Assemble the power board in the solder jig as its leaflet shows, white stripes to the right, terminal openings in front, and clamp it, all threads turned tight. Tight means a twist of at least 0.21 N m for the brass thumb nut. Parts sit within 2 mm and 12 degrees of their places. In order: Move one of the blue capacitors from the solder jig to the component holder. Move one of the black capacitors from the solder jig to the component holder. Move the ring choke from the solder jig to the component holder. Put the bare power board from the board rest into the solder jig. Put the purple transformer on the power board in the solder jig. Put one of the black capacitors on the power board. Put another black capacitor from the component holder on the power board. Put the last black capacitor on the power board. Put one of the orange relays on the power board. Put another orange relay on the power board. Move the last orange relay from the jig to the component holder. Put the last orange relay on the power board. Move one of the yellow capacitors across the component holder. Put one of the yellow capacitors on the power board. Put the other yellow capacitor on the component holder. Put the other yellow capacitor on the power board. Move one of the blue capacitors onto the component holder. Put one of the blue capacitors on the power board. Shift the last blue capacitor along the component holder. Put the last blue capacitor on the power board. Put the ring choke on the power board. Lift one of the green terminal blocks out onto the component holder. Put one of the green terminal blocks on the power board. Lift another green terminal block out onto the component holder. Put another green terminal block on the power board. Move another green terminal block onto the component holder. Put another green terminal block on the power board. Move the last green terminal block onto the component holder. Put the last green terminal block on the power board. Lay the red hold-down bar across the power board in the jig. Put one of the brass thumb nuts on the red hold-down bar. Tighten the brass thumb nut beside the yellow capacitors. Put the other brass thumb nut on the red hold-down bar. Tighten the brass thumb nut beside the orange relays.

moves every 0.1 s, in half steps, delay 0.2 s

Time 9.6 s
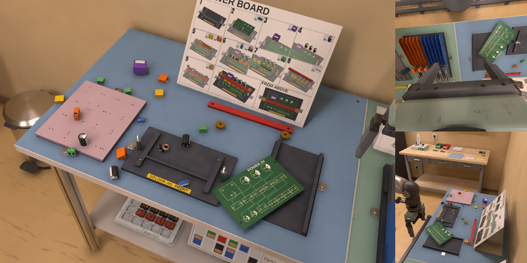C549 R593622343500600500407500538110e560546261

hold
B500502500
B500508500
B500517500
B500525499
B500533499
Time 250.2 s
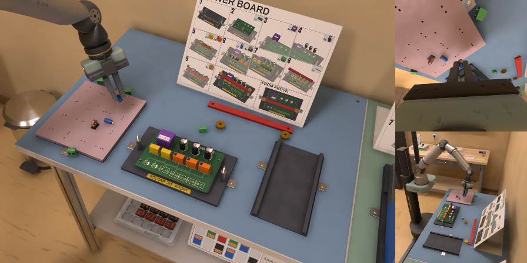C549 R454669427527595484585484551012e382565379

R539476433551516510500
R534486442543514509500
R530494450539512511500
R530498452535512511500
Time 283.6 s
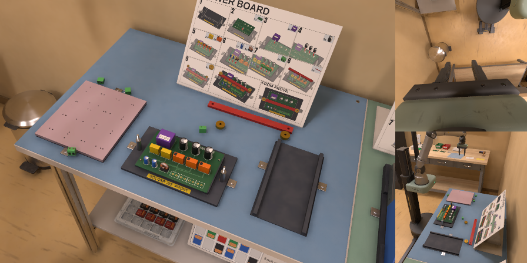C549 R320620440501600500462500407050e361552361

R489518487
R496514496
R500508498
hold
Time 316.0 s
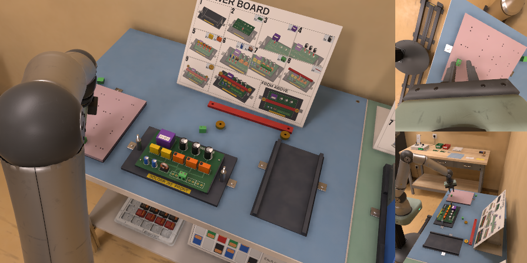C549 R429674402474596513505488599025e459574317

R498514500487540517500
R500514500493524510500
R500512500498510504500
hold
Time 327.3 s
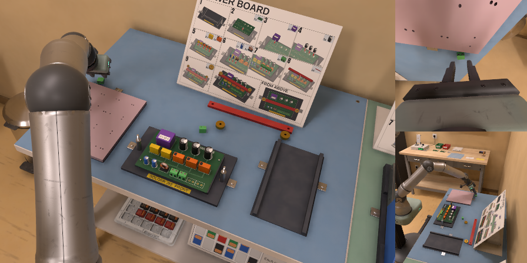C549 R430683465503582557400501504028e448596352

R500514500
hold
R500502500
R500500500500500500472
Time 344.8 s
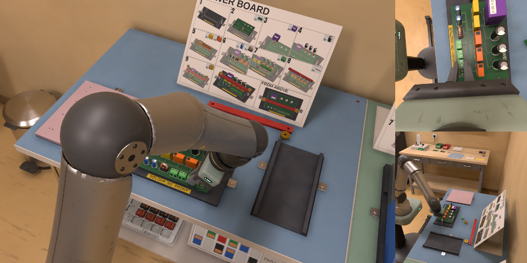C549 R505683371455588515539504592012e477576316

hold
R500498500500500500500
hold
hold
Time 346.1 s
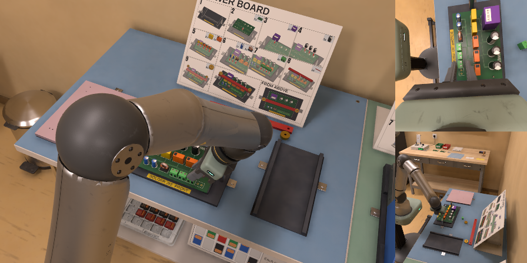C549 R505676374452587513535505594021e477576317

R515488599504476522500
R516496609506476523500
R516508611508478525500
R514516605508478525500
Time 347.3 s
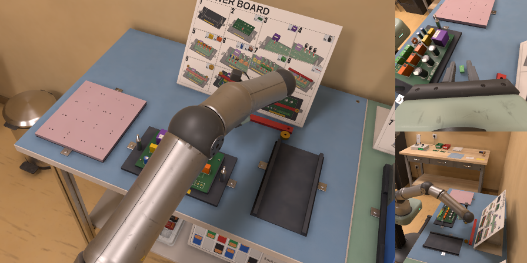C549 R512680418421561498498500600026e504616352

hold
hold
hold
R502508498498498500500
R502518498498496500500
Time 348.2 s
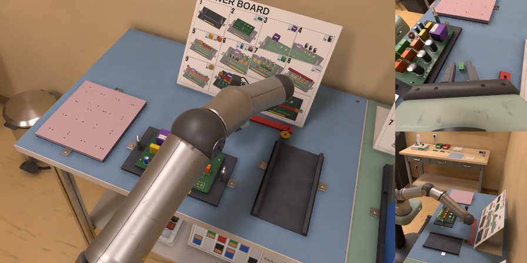C549 R512686418421561496496501600026e505620354

R500506500
R500502500
hold
R500498500500500500474
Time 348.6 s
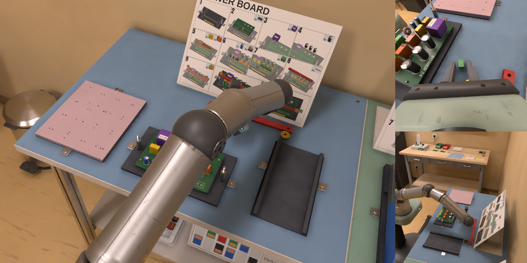C549 R512688418421561496496501600026e505620354

hold
R500500500
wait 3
R500496500
R498490500500500496500
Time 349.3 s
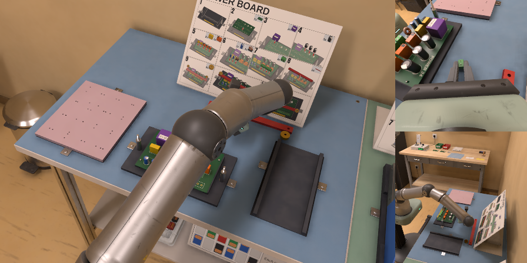C549 R512688418421561496496501600012e505620354

R492484501497500488500
R482482501493502479500
R466480502490504471500
R452478500489504461500
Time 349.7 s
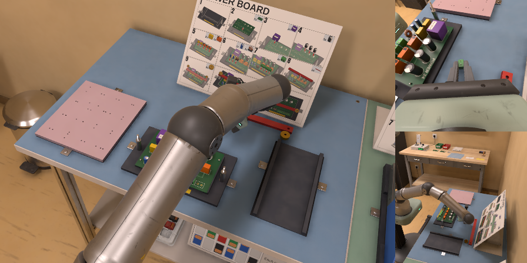C549 R510685418426567495497503600012e501615353

R432480503487506453500
R415482504486508449500
R408486503486508445500
R406490503488508445500
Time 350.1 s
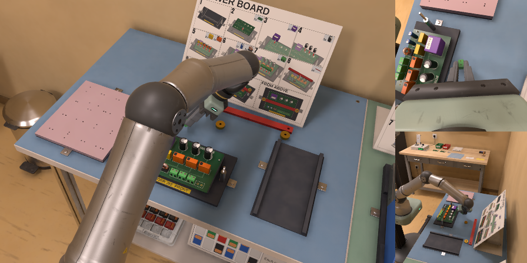C549 R498681418448585492503512599012e487603352

R406494503490510445500
R405496505490510447500
R403498505492510447500
R405500505492510445500
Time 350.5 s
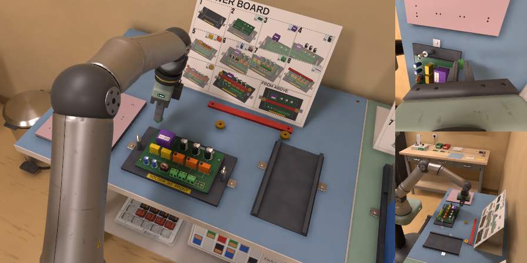C549 R475679419491598485518517597012e456591347

R408504503494510445500
R414506504496510446500
R428506503498508452500
R442510502497506458500
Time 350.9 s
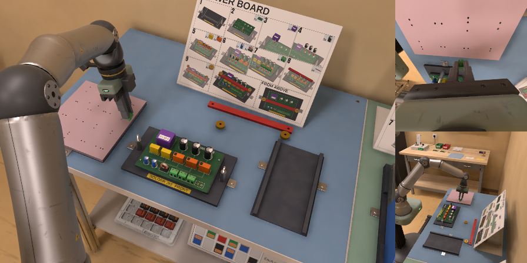C549 R457680420525595481530512595012e439593346

R458512501499506464500
R472512502500504470500
R488512501499502482500
R496512500498502494500
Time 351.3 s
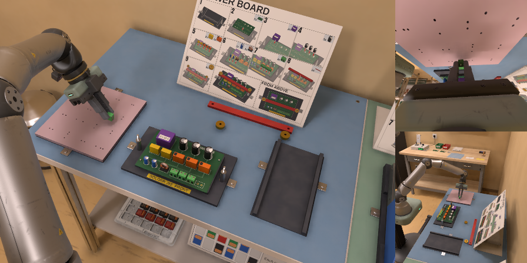C549 R444682421554581478537501593012e419603349

hold
R500502500500500500500
hold
hold
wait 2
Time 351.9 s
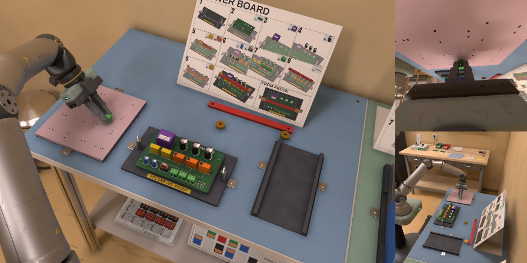C549 R444683421556579477538500593012e417605350

R500502500
R500506500500500498500
R502508498
R502506498
hold
R500502500
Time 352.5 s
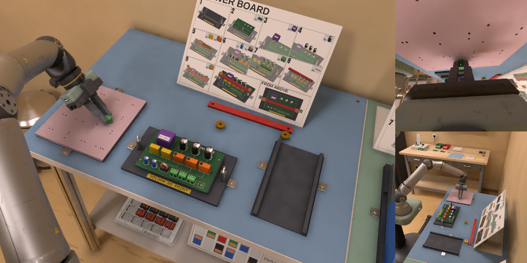C549 R444685420557579477538500593012e417606350

R500502500498500500510
R500502500498500500509
hold
hold
hold
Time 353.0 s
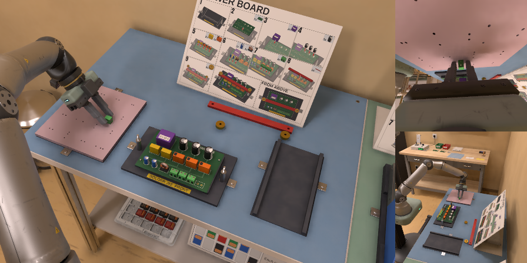C549 R444685420557579476538501593021e417606350

hold
R500494500
R500488500
R500480500
R500474500502500502500
R500468500509500519500
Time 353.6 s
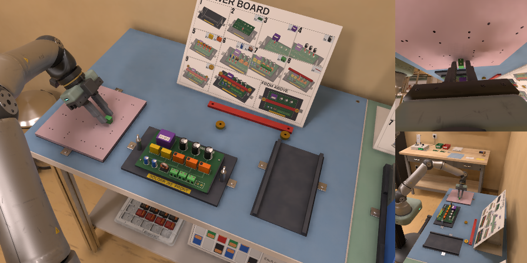C549 R444684420557579476538501593021e417606350

R500466500517500539500
R502470498522500556500
R502476498525500566505
R502484500527502570500
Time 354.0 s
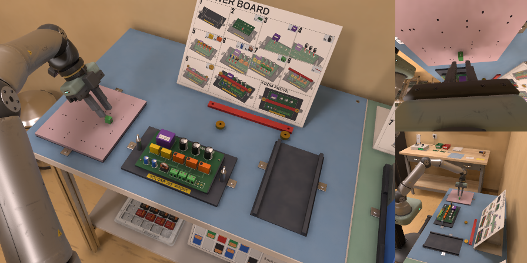C549 R444676420540590484538500593021e427593343

R502490500529502570500
R502498500527500570500e577462463
R502502498527500568500
R502508500525500564500
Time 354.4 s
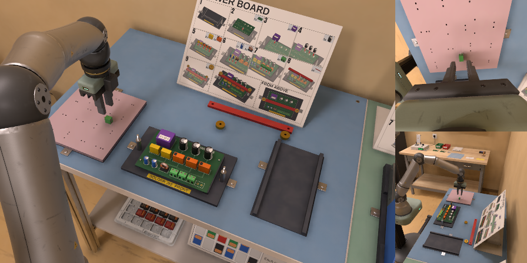C549 R445673420489599504538501592026e446582333

R504508500524500560500
R502512500520500550500
R502516500517502539500
R500516500510500525500
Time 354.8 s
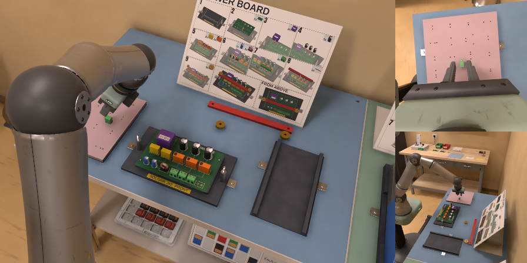C549 R445675420446582521538501593026e459581333

R500512500503500510500
hold
hold
hold
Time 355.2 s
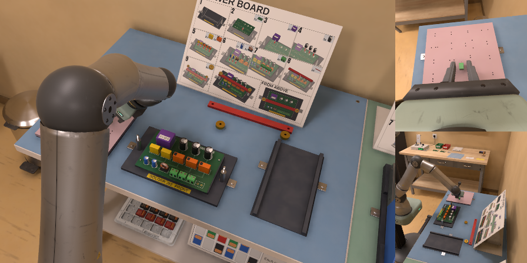C549 R445677420435571526538500593026e463582335

hold
hold
R502510500
R502518500500498502500
R500528500
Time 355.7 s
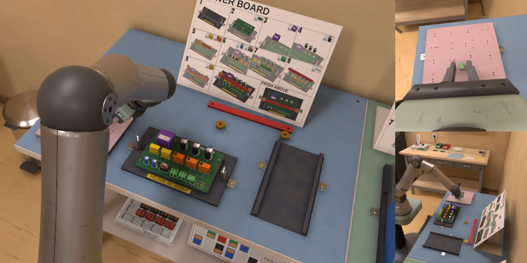C549 R445678420435571526538501593026e463582335

R500530498
R500524498
R500514500
hold
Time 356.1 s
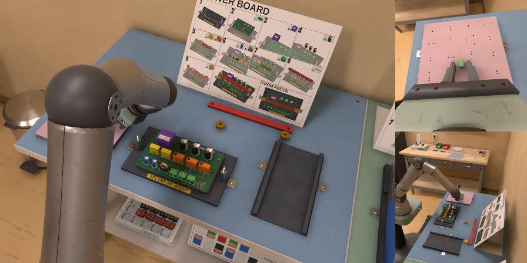C549 R445684420434571526537501593026e464585338

hold
R500500500502500500474
hold
hold
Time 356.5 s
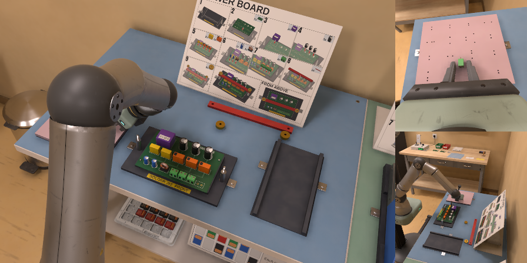C549 R445685420434570526537501593012e464585339

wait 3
R500494500500498498500
R502486500504494498500
R504476496510488497500
R509466493519480493500
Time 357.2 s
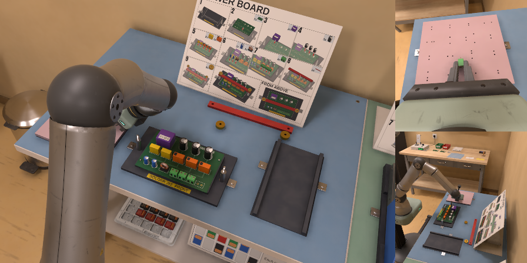C549 R445684420434571526536500593012e464584338

R521456484531466486500
R538450473543454483500
R549454461549448482500
R555464456550446480500
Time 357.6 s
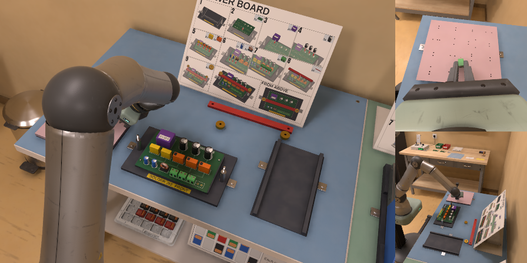C549 R449676417434571526515479597012e466580331

R560472452550444480500
R562476452552444480500
R564482451552444480500
R564486449550444478500
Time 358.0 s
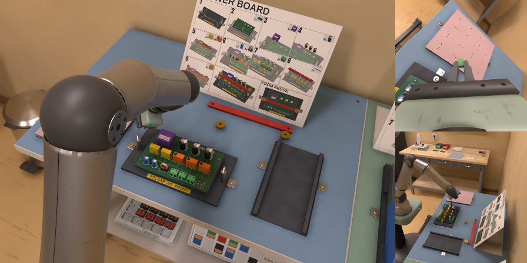C549 R460669409434571526477448583012e469577324

R566490449550444480500
R566494447552444480500
R568498449552444480500
R566498449552444478500
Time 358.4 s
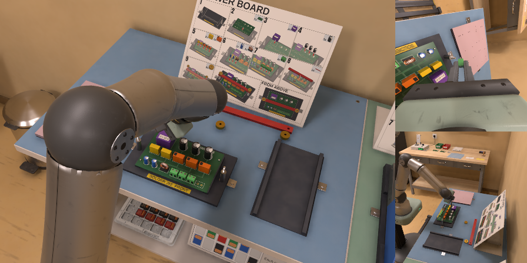C549 R476665396434571526437430533012e474575316

R566502449552444478500
R564506449552444480500
R564512453550444480500
R561516454550444478500
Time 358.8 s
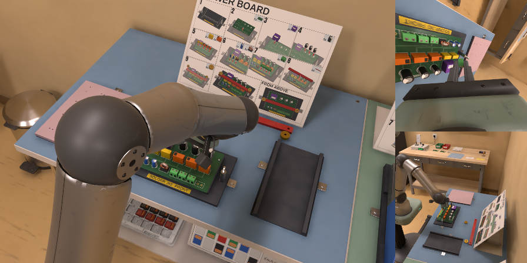C549 R491665384435571527424440475012e479575312

R557520454552444478500e526510502
R553526458552444480500
R543534467547446481500
R532542476543452481500
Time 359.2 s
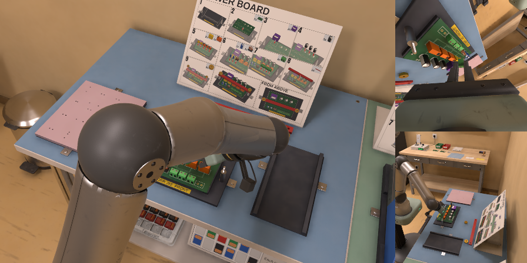C549 R504669374435571527439471427012e485577312

R517540487529470488500
R504534494512488495500
R500526500
R500516500
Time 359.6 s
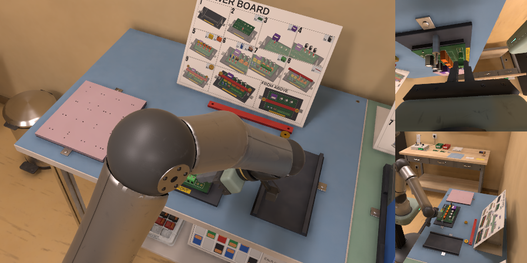C549 R510676369434570526461498408012e490579313

R500508500
hold
hold
R500498500500498500500
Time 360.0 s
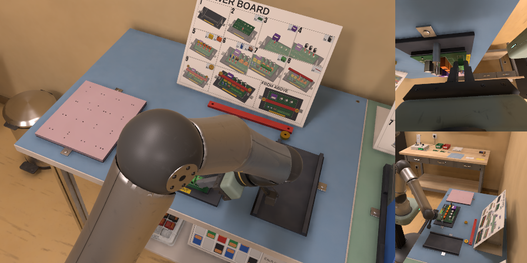C549 R510681369434571527462500408012e492580315

hold
hold
hold
R500502500500500498500
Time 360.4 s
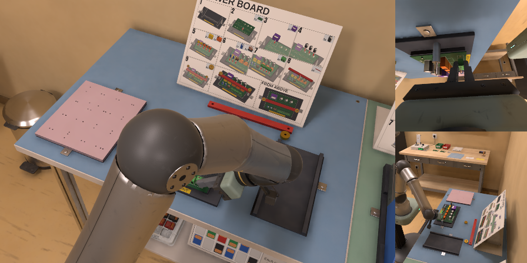C549 R510680369434571526463500407012e492580315

R498504500
R498504500
R500504502
R500506500
hold
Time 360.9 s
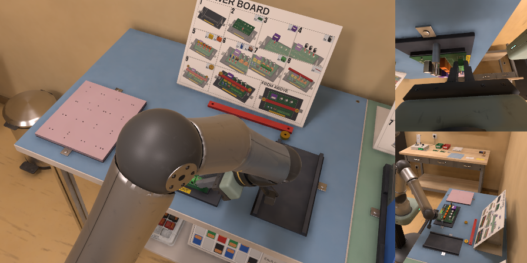C549 R510681369435571526463500407012e492580315

R500502500
hold
hold
hold
R500502500
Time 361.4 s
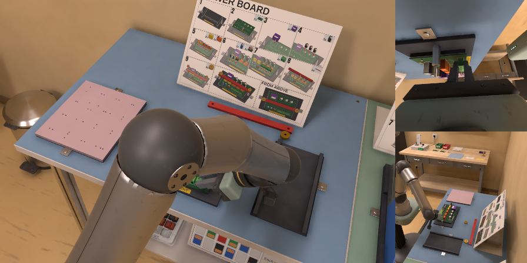C549 R510682369435571526463500407012e492580315

R500504500
R500504500
R500504500
hold
R500502500500500498510
